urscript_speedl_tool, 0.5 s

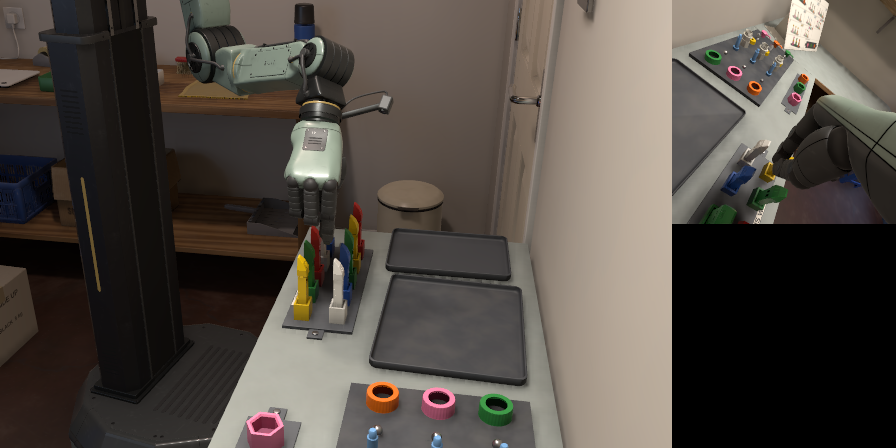R -14 476 994, 0 100 0, -16 0 -99, 0, tips 19 50 148, 25 62 150, 8 54 76, -13 52 68. Base. Camera 617, 0 42 91, 100 -1 0

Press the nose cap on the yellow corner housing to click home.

speedl(in_tool([-0.063, 0.059, 0.029, 0.00, 0.00, 0.00]), a=5)
rq_move(254)
set_thumb([0.000, 0.000, 0.000])
set_index([0.000, 0.000, 0.000])
set_middle([0.000, 0.001, -0.002])
set_ring([0.000, 0.002, -0.002])
set_base([0.000, 0.000, 0.000])
